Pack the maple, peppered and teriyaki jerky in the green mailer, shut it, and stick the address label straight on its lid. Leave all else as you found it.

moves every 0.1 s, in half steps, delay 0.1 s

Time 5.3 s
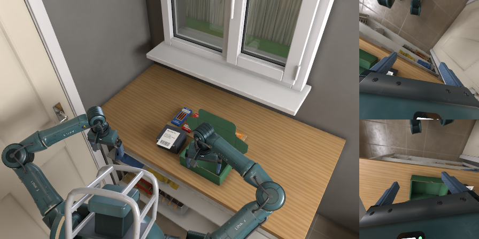C546 R511757425500600500403500525110e561714369 L412753443500600499403500525110e347710409

hold
R500496500 L500496500
R500484500e500484500 L500484500e500484500
R500468500e500466500 L500468500e500466500
R500456500e500458500 L500456500e500458500
R500448500e498456500 L500448500e502456500
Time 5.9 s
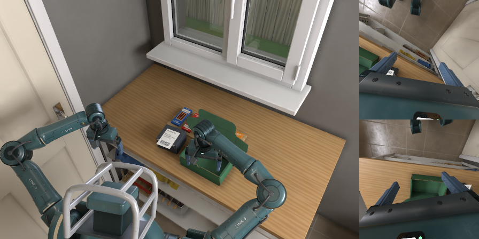C546 R511751425500600500403500525110e560708369 L412747443500600499403500525110e347704409

R500450500e498456500 L500450500e502456500
R500460500e500458500 L500460500e500460500
R500462500e500460500 L500462500e500460500
R500462500e500462500 L500462500e500460500
R500462500e500462500 L500462500e500460500
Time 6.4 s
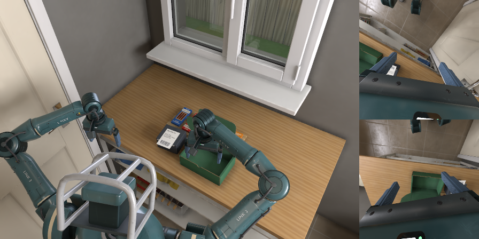C546 R511738425500600500403500525110e560697369 L412734443500600499403500525110e347692409

R500462500e500460500 L500462500e500460500
R500468500e502462500 L500468500e498462500
R500482500e502472500 L500482500e498472502
Re502490500
R500500500 L500500500
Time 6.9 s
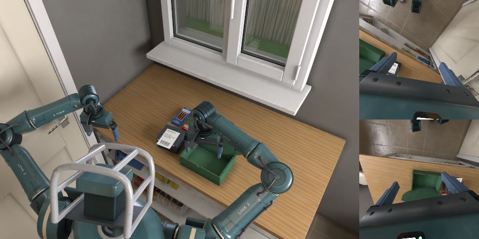C546 R511732425500600500403500525110e561689369 L412728443500600499403500525110e347684409

hold
hold
hold
R489480484500500500464
R480464471
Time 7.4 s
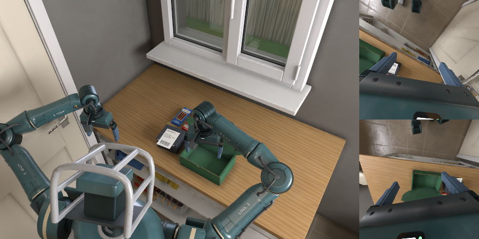C546 R510730423500600500403500525109e560688368 L412728443500600499403500525110e347685409

R485472479
hold
R500500500
hold
hold
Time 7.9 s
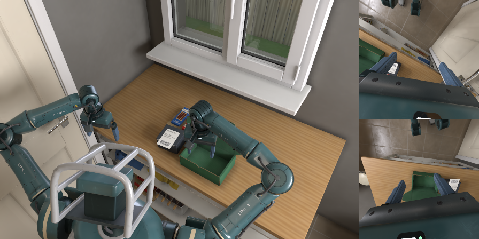C546 R508727420500600500403500525074e560687368 L412728443500600499403500525110e347685409

hold
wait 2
L506502499500498498500
L514504497496496493500
L523506493493492487500
L533508491492488483500
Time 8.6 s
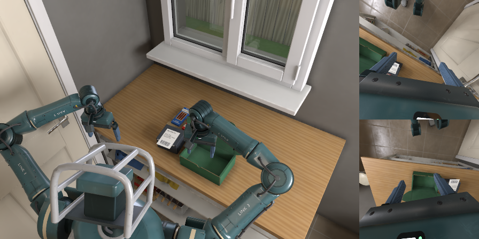C546 R508727420500600500403500525074e560687368 L415728442505600497402506521110e347685410

L540508488490484480500
L550506484487480474500
L558504482481476469500e495510505
L565500480477472466500e497510505
L571494479472466463500e495516507
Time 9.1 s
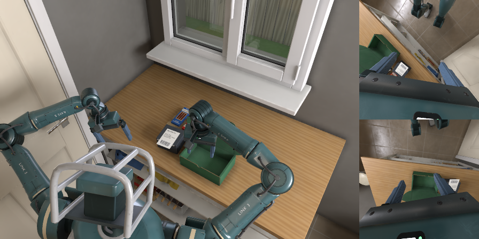C546 R508727420500600500403500525074e560686368 L430730437532594486405532497110e346688411

L576486480466460462500e494520509
L576476484459456459500e494520509
L578468490453452459500
L575458497444448458500
L569450508436446458500
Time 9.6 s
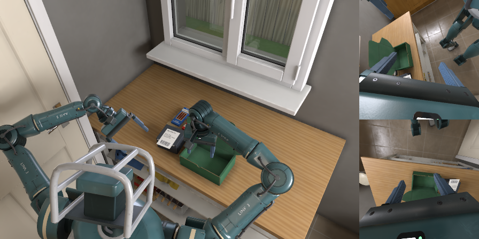C546 R508727420500600500403500525074e560686368 L451722434571565475435549442110e345694414

L564442522428442458500
L552440536420440459500
L540442553412440459500
L525450570406440460500
L510464588400440461500
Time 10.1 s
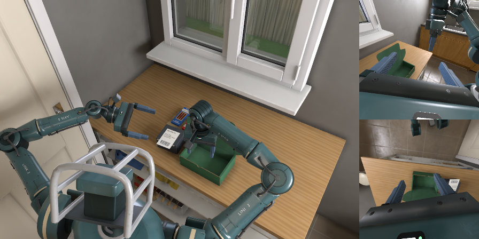C546 R508727420500600500403500525074e560686368 L464707446598518493494494400110e343701416

L495480597398440462500
L484498599396440462500
L473518595399442464500
L467536586403444465500
L464552573408446468500
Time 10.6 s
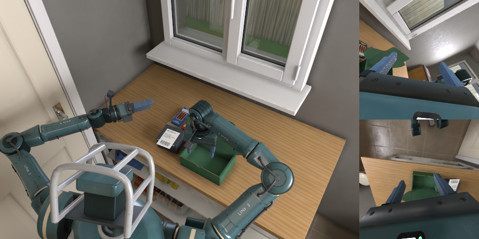C546 R508727420500600500403500525074e560686368 L459709472590502543521411459110e341709418

L459570559410446472500
L454582544411446475500e501510504
L445592532414444477500
L437598523413438475500
L424604520411430473500
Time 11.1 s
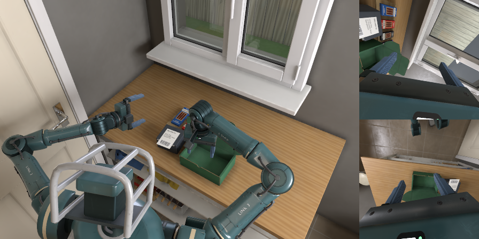C546 R508727420500600500403500525074e560686368 L446732483561535571495412547110e341714419

L413602514412424471500e496526503
L409596503418422470500e496530501
L412588492425422473500e491524498
L420576480434426477500e493520497
L426568470439428482500e498518498
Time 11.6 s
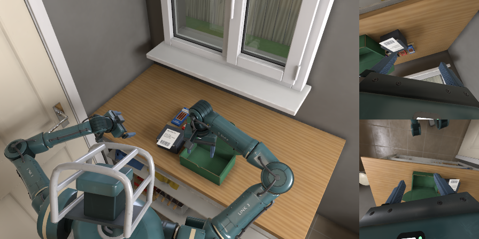C546 R508727420500600500403500525074e560686368 L422758483525576559431471567110e340720419

L433560463444430485500e498518498
L442546457449436490500e498516498
L448538454454444493500e498516498
L456532454458450496500e498516498
L462526457463454499500e498512498
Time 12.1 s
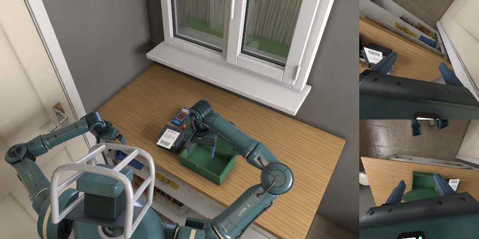C546 R508726420500600500403500525074e560686368 L406770471507596526402501521110e338725418

L469520459467460501500e498510498
L474512464474468501500e500508498
L480508471480476502500e500510498
L485506477484480503500
L489504484488486502500
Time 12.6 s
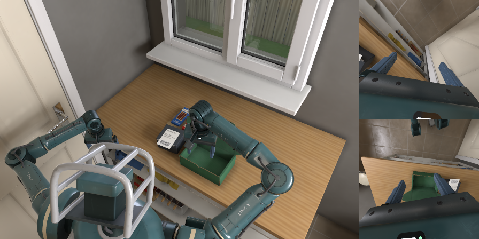C546 R508727420500600500403500525074e560686368 L399774462501600504400501491110e338728417

L494502491492492502500
L497500496
hold
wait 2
R498500500
R494500501501500504500
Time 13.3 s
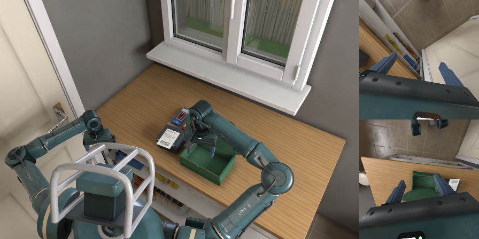C546 R508727420500600500403500525074e560686368 L399774460500600500401500488110e338728417

R488502500500502508500
R482504500500502512500
R474504501501504516500e503502495
R466502503501506522500e505502493
R460498502502506528500e507506494
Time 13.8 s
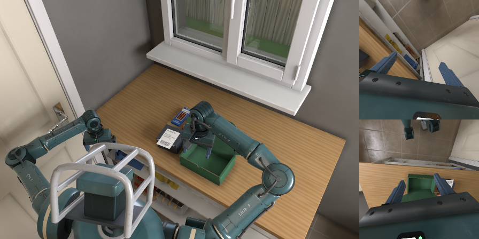C546 R502727421486599501405486528074e561687367 L399774460500600500401500488110e338728417

R454496503500508531500e509510496
R450492504499512535500e509512496
R444486505498514541500e513514493
R440478506499516545500e513514493
R440468508498518547500e512514491
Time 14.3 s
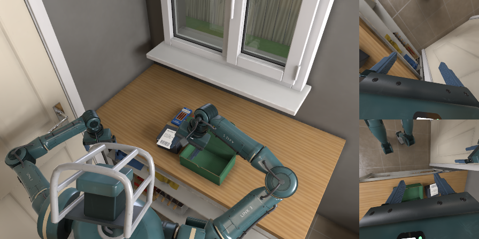C546 R487724422452588505420454539074e564691366 L399774460500600500401500488110e338728417

R441460510494522552500e512516491
R444450516491524555500e514518491
R451440520489528557500e514518491
R461430527486532562500e516520489
R472424534485536564500e516522489
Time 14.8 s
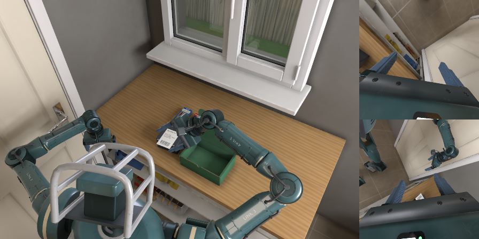C546 R473709427416552516466427560074e567695363 L399774460500600500401500488110e338728417

R488420543480538563500e516522487
R504416550477540566500e516522487
R522418559473542569500e516524487
R544426564471546569500e515522483
R566440570467548568500e515524483
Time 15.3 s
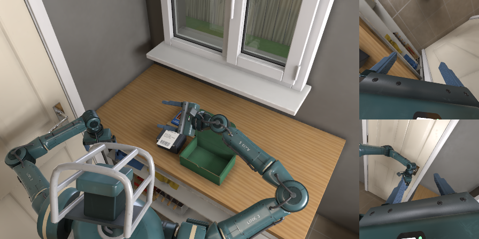C546 R477687442411502546538445574074e571701359 L399774460500600500401500488110e338728417

R584454572465550568500e515524483
R602472571463552567500
R616496568458552566500
R627520562456554566500
R633544552454554563500
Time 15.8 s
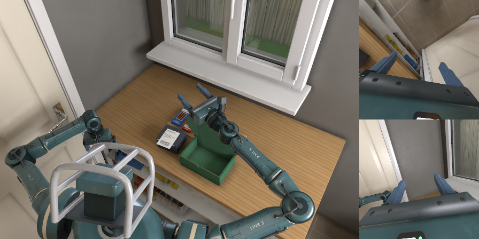C546 R506683461453482586586513550074e575707354 L399774460500600500401500488110e338728417

R634566536451554561500e510518478
R633588520449556558500e510524480
R627610500448556554500e508522480
R627624480447560558500e509522476
R643638460444568577500
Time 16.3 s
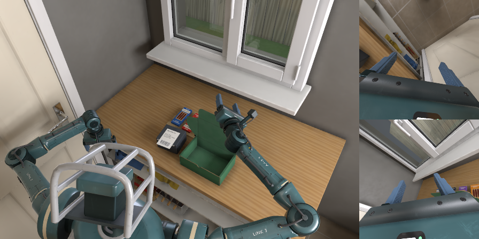C546 R543709463507518598569570482074e578713347 L399774460500600500401500488110e338728417

R650638445454574593500
R641626432464580595500
R623614422473582587500
R605608413478582580500
R587600407478582574500
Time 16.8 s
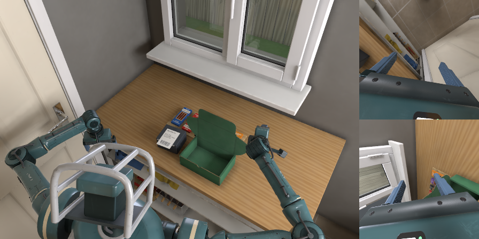C546 R579744443534566567467575442074e580721336 L399774460500600500401500488110e338728417

R571590400479582568500
R556580397480582561500
R542568397480578553500
R530558400481574547500
R521548404480570541500
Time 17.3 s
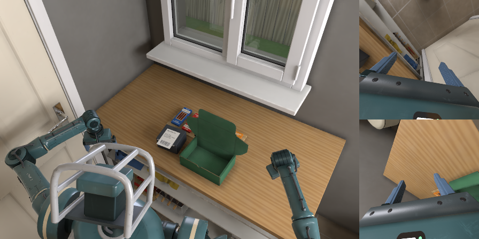C546 R593765415524593527405529487074e580725325 L399774460500600500401500488110e338728417

R514540407479566535500
R509530416480560531500
R505524423481556526500
R500518433482550522500
R500512439484544520500
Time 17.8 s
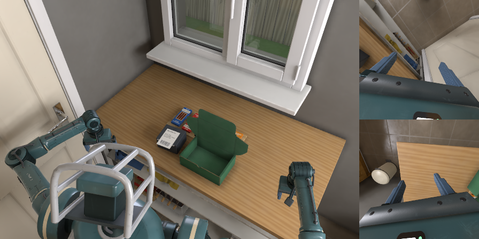C546 R595773392505600501408504539074e579726318 L399774460500600500401500488110e338728417

R497508447485538515500
R497504456486532513500
R497502464488524511500
R498502472491520508500
R498502480495514505500
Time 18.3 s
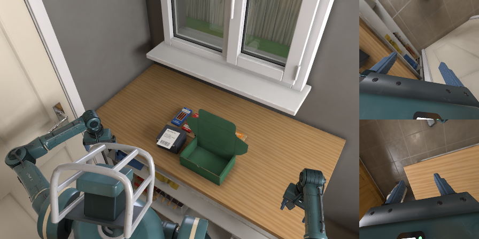C546 R594774380491599490423500564074e578727314 L399774460500600500401500488110e338728417

R498500488496508503500e499494496
Re500494500
hold
hold
hold
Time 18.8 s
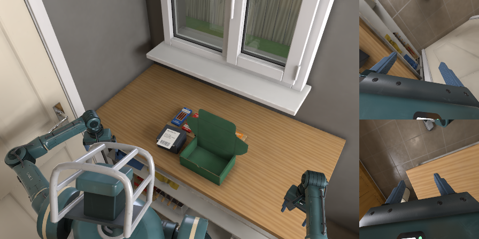C546 R594774378490599489426500567074e578726313 L399774460500600500401500488110e338727417

B502499501
R500500500 L500500500 B509495505
B521488512
B534481519
B543476525
B549474528
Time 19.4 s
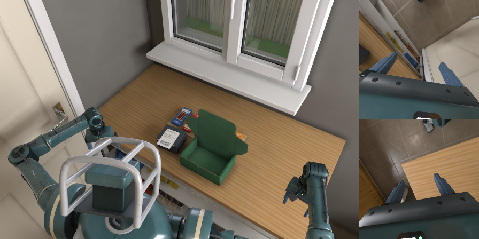C546 R600774394491599489423500563074e590726332 L402774467500600500401500483110e344727423

B550473528
B547474526
B540478523
B530483518
R498496496500500500500 B519490511
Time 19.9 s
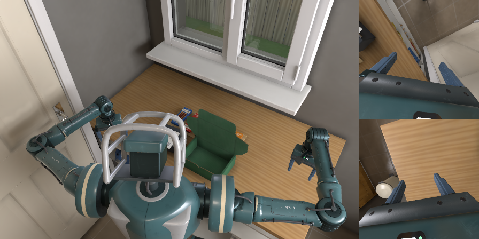C546 R613774431491599487417500555074e607726366 L408774484500600500404500474110e354727433

hold
R498498498
hold
hold
hold
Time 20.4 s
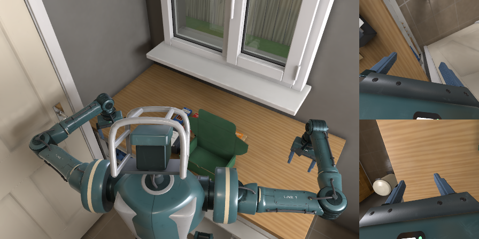C546 R614774435492599487416500554074e608726368 L408774486500600500404500472110e355727434

hold
R476512535
R451526572
R442532587
R442532585
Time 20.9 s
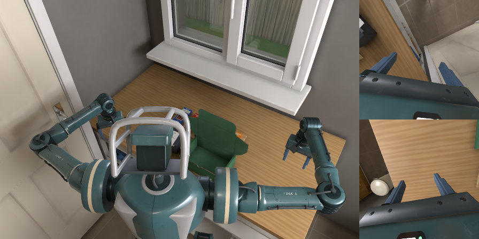C546 R607778446492599487416500554074e609725380 L408774486500600500404500472110e355727434

R442530583
R444528583
R442528583
R440526581e474502585
R438524579e468502584
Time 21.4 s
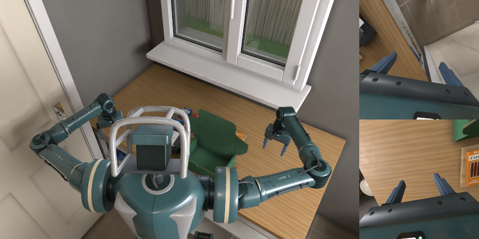C546 R591786469492599487416500554074e604727404 L408774486500600500404500473110e355727434

R436522577e462504584
R434522575
R432518577
R430516575500500502500
R427516574
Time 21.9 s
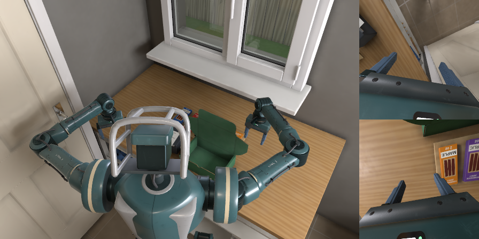C546 R573792491492599487416500554074e590729427 L408774486500600500404500473110e355727434

R427516574
R433516567
R460508542
R487502513
R502500500
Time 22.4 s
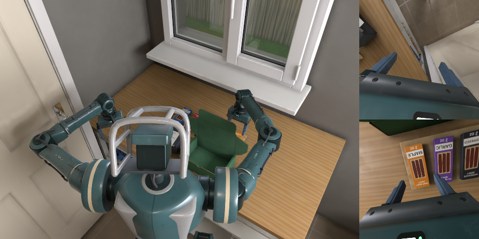C546 R557795506491599486416500554074e575732440 L408774486500600500404500473110e355727434

hold
R500506498
R493534484
R487562473e515522487
R489570477e510524490
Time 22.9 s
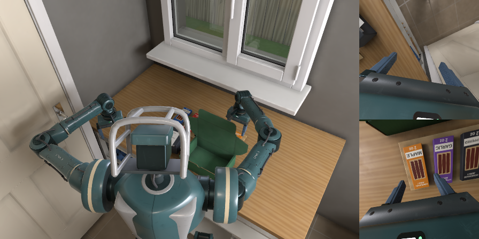C546 R556801504491599487416500554074e577735439 L408774486500600500404500473110e355727434

R491560486e500524496
R496536494
hold
hold
R500500502500500500479
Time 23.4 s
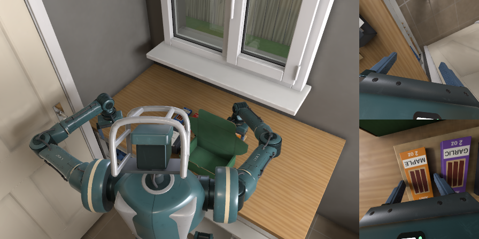C546 R555811501491599487416500554074e577738438 L408774486500600500404500473110e355727434

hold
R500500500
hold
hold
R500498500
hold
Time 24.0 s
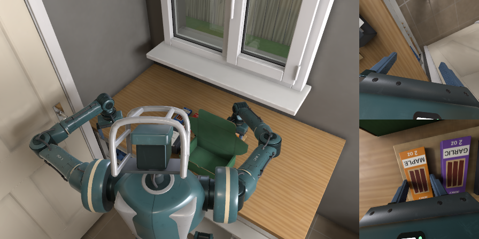C546 R555811501491599487416500554054e577738438 L408774486500600500404500472110e355727434

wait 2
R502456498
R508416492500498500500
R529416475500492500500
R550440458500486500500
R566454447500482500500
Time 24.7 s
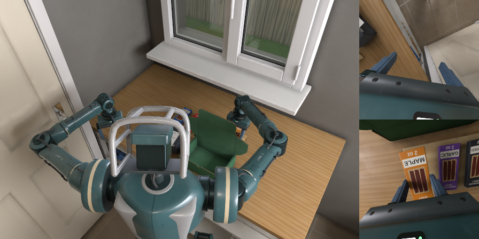C546 R559796498492599487414500551054e585731432 L408774486500600500404500473110e355727434

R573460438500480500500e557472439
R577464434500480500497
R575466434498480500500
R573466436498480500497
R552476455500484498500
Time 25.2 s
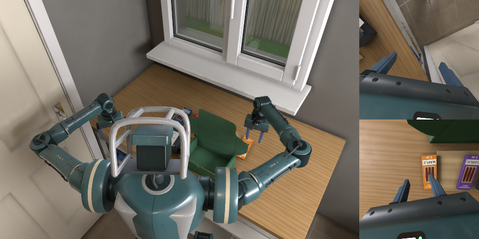C546 R579785480494599486406500533047e600726413 L408774486500600500404500472110e355728434

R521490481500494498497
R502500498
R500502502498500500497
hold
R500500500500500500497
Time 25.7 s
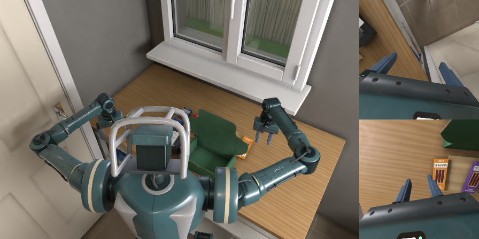C546 R584783476496599485404500529041e601725411 L408774486500600500404500472110e355728434

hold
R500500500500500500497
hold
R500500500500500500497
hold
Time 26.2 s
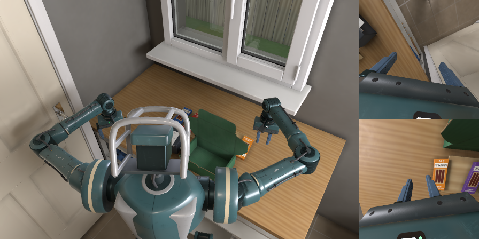C546 R584783476496599485404500529032e601725411 L408774486500600500404500473110e355728434

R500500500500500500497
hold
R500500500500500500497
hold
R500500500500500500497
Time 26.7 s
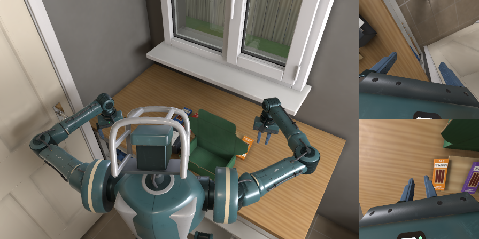C546 R584783476496599485404500529026e601725411 L408774486500600500404500473110e355728434

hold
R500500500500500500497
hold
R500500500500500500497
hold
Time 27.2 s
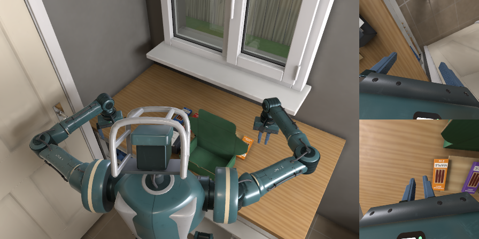C546 R584783476496599485404500529017e601725411 L408774486500600500404500473110e355728434

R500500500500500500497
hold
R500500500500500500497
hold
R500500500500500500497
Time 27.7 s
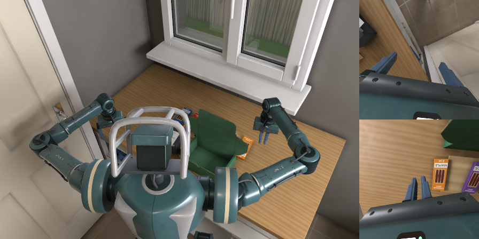C546 R584783476496599485404500529011e601725411 L408774486500600500404500473110e355728434

hold
R500500500500500500540
R492508508500504502540
R485516521498506504540
R479520527498508504540
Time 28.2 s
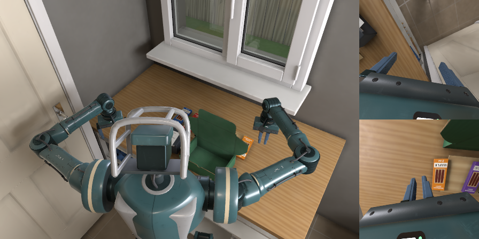C546 R583784477494599485405499530024e600726413 L408774486500600500404500473110e355728434

R477522527498510504540
R479522525498510506536
R481520525498508506500
R481522527498508504500
R479520527498508504500
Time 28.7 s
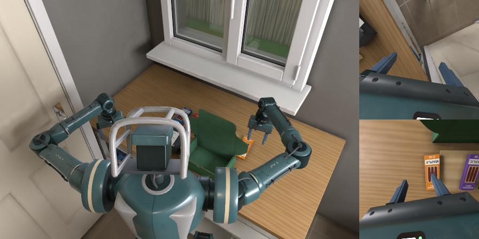C546 R577790485488598483408496538069e595729421 L408774486500600500404500473110e355728434

R479520527498508506500
R479522527498508506500
R479522527498510504500
R479520525498510504500
R487512517
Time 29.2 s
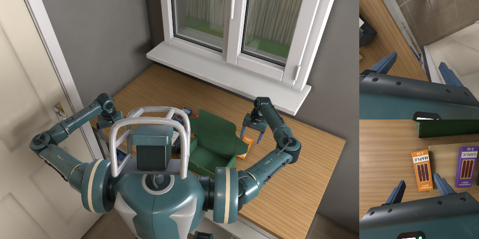C546 R572796492482597483412492546074e588733429 L408774486500600500404500473110e355728434

hold
hold
R496536494
R489568488500502500500
R487568489e498524498
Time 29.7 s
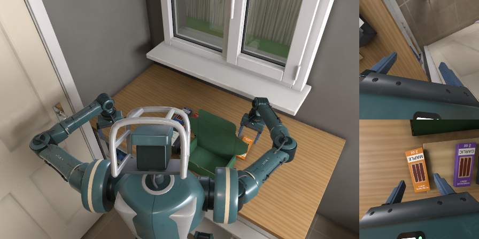C546 R570803493481597483412492548074e588737429 L408774486500600500404500473110e355728434

R490550492e496514502
R494528494
hold
hold
R500500500500500500479
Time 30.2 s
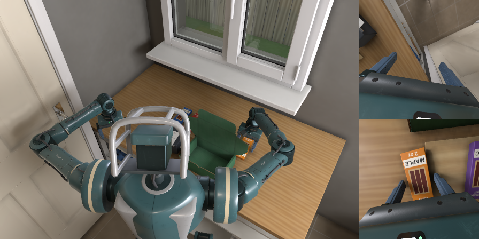C546 R568812491481597483413492548074e587738429 L408774486500600500404500473110e355728434

hold
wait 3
R500498500
hold
hold
hold
